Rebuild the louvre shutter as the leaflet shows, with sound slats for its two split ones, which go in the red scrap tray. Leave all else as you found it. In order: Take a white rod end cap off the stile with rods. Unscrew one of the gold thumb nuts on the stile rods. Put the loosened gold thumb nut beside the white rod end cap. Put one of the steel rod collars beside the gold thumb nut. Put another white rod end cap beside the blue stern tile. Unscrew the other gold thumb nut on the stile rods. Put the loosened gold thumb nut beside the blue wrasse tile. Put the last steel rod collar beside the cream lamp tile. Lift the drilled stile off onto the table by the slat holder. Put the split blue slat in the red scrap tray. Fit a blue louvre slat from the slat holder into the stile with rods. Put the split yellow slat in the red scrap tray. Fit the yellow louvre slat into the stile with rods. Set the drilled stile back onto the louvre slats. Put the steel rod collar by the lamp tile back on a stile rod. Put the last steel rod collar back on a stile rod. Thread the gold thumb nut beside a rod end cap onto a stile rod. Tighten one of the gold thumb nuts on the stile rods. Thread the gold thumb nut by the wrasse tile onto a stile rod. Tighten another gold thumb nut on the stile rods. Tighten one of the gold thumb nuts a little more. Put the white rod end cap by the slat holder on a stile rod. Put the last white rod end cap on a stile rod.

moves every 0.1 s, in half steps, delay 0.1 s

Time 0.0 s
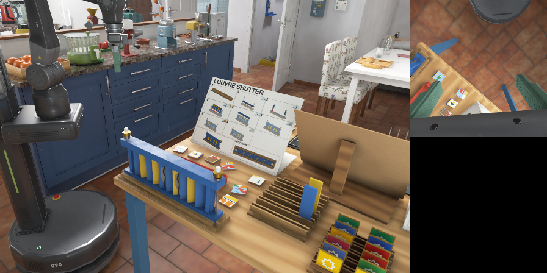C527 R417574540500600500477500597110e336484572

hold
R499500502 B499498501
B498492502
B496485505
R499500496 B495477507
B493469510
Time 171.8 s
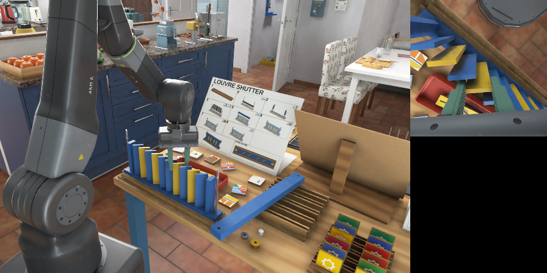C527 R483625444500600500401500487035e446492403

hold
hold
R501496498
R501478498
R501460498
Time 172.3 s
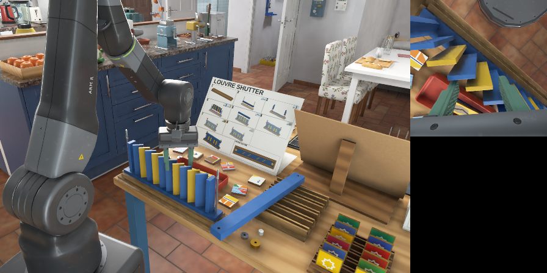C527 R483624444500600500401500487058e445492402

R507450498500506500500
R518450495500514500500
R544464491500526500500
R569480490500538500500
R589500485499554502500
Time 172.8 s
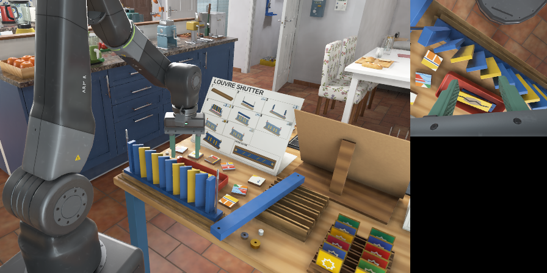C527 R492613442500600500400500506058e446490395

R600512484500566500500
R604522483498570499500
R602528482498568499500
R598534481501558498500
R596538482501546498500
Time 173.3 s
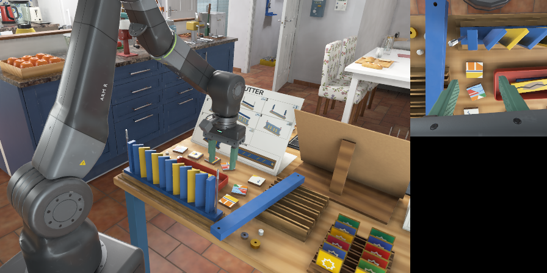C527 R523621437499600500425499566058e464497402

R593544484501528498500
R591550485499514498500
R583554485
R570558488
R546552492
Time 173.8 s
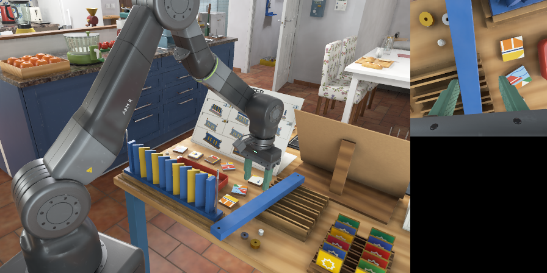C527 R545634434499600499432500573058e484510408

R522540496
R505520497
hold
R498498499
hold
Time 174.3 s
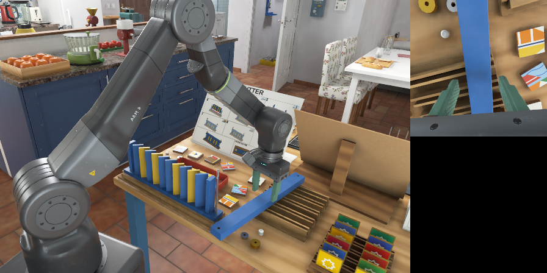C527 R548640433500600500432500573058e489514410

R498500499
R496516499
R496532499
R498538499
R498534499
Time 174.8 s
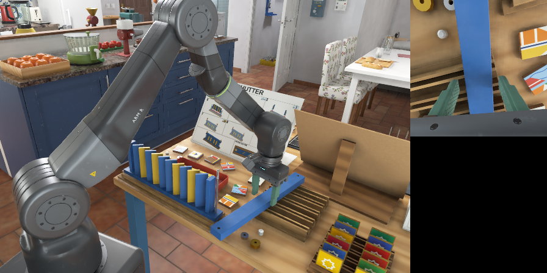C527 R548646433500600499432500573058e491517412

R496520499
R496506499
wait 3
R498498499500500500460
R498498499500500500460
R498498499500500500460
hold
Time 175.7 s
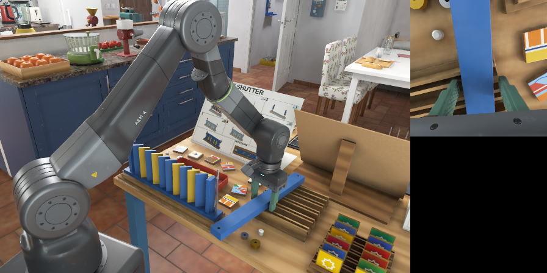C527 R548649433500600499432500573050e492519413

R498498499500500500460
R498498499500500500490
R498494499500500500490
R496478499500498500490
R494458500502492501500
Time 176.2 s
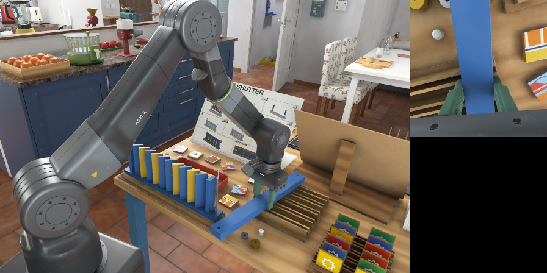C527 R548647433500600499431500573040e492518412

R481436503502472501500
R467422506500450500500
R452420510501434498500
R441428513500424500500
R434436513500418500500
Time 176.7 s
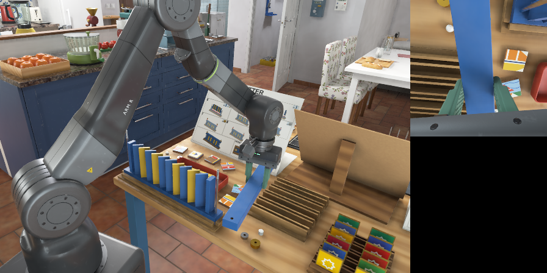C527 R538628436500600500405500530040e478505407

R432444515500414500500
R427448516500414500500
R425452517500416500500
R421454516500418500500
R419456517499424502500
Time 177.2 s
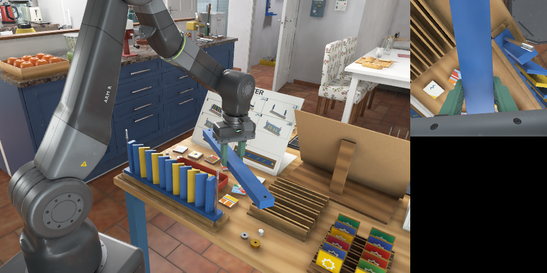C527 R518615440501600500413500451040e460495401

R416458519499436502500
R414462518500450500500
R412466518500470500500
R412468520500486500500
R412474520
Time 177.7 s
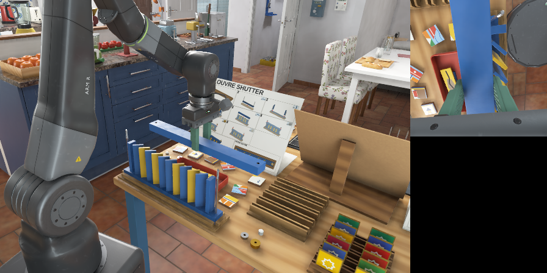C527 R494605446501600500440500420040e444489393

R412482520
R419494517
R429506516
R451520512
R476530506
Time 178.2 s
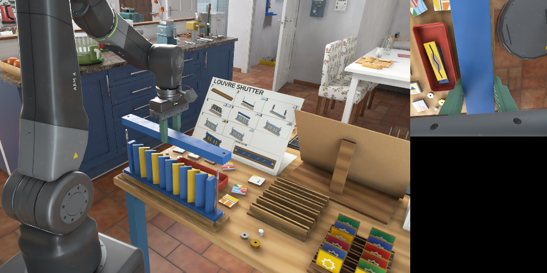C527 R474605450501600499440500420040e437487390

R491520502
R498506499
hold
hold
hold
R501504498
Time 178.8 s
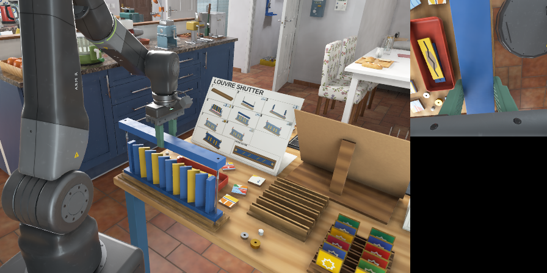C527 R473608451500600500439500420040e437488392

R501510498
R501512498
R501510498
R499510498
R498510499
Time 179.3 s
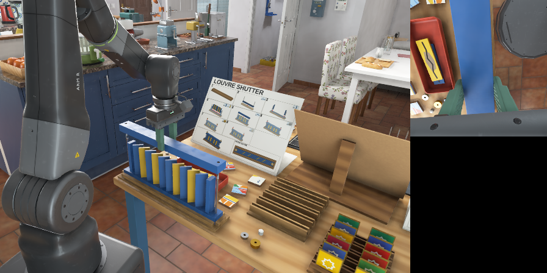C527 R474611450500600500440500420040e438488394

hold
hold
R501498498
hold
hold
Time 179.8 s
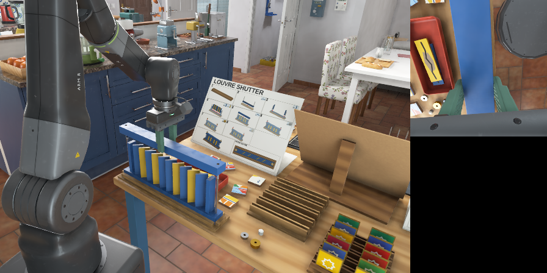C527 R474612451500600500440500420040e438488395

hold
R499510498
R499522498
R500528500
R500528500
R499524498
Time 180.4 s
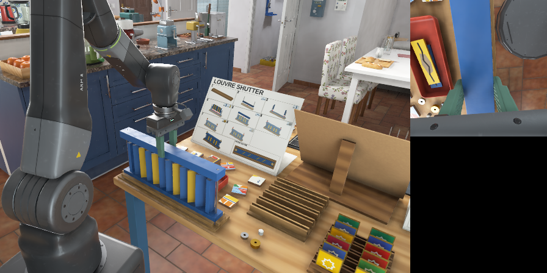C527 R474618451500600500440500420040e440490400

R499520498
R501516498
R501514498
R498514499
R498514499
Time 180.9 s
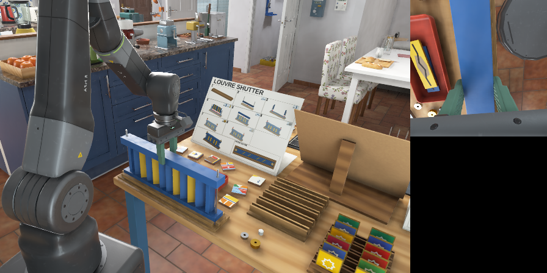C527 R473624451500600500440500420040e441492404

R501508498
hold
hold
R499504498499500502510
R499504498499500502508
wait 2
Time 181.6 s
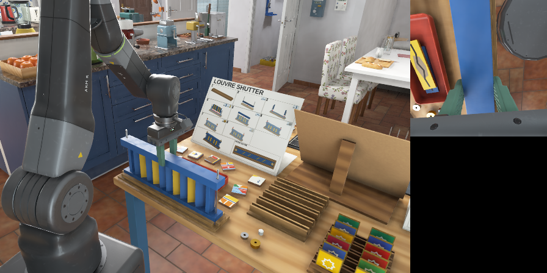C527 R474624450500600499440500420049e441492405

R500496500
R500478500
R500460500
R499450504501492498500
R500448515500482500500
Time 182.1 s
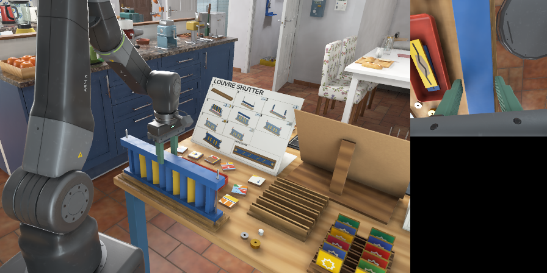C527 R474619451500600499440499420048e440490399

R502456538500466500500
R506470564500448500500
R506490585500426500500
R505506595500410500500
R505520595502406501500
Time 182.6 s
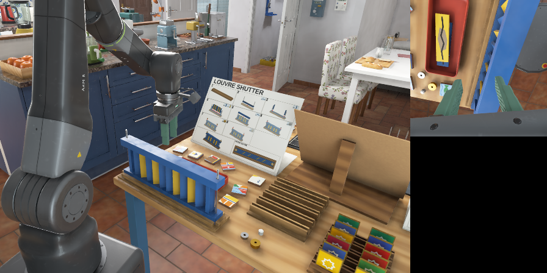C527 R475611467500600499486499401048e440493408

R506528591502404501500
R505536588502406501500
R505546588500412500500
R506556585500428500500
R506564578502448501500
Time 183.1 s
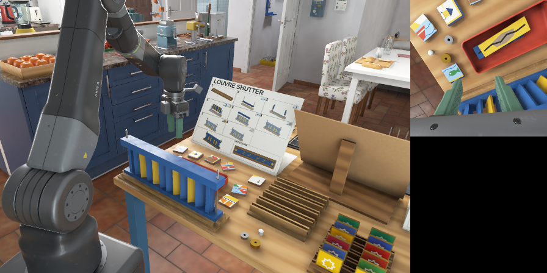C527 R476621492500600499567499426048e444507430

R505574568502472501500
R503582557502490501500
R503586542
R503584528502500499500
R500566515
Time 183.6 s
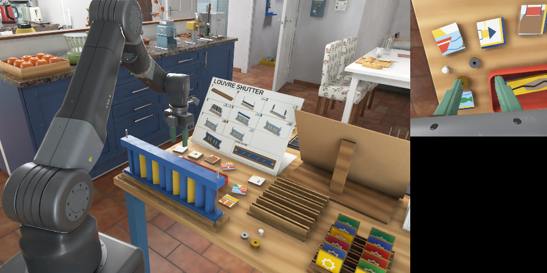C527 R478643509500600499580500440048e447525448

R498544506
R499522502
hold
hold
hold
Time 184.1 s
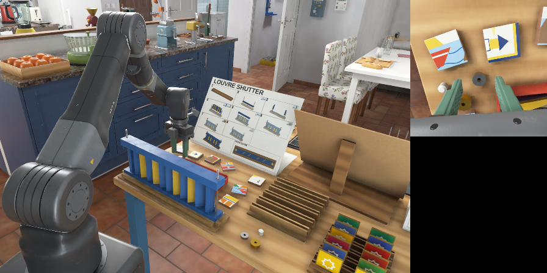C527 R478652510500600500580500440048e448529451

hold
hold
R501498496
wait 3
R501508498500500500488
R501518498
R501522498
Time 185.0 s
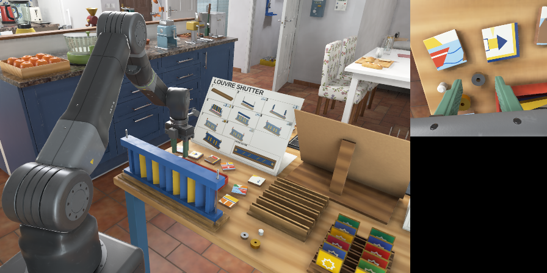C527 R478653510500600500580500440048e448530452

R498518499
hold
hold
R501498498
hold
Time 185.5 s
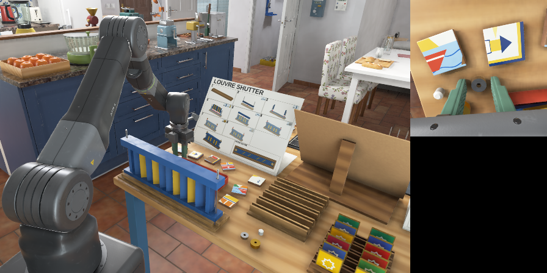C527 R478656510500600499580500440036e448531453

hold
hold
R501498498500500500495
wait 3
R499500498502500501495
hold
R501498498500500500495
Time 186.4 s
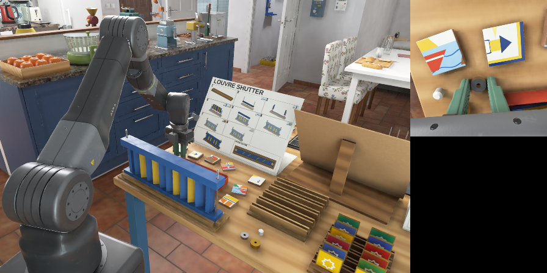C527 R478657510500600500580500440026e448531453

hold
R501498498500500500495
hold
R499486498
R498468499
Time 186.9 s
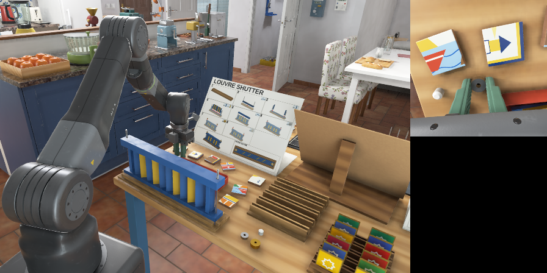C527 R478655510500600500580500440021e448530452

R493442494
R485418488
R473406478
R461406469
R450410462
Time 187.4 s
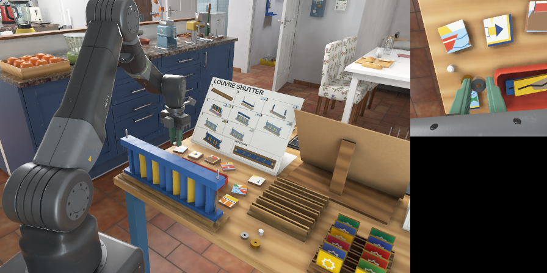C527 R472634506500600500580500440021e443516441

R443416458
R438422452
R433426449
R430430446
R428436445
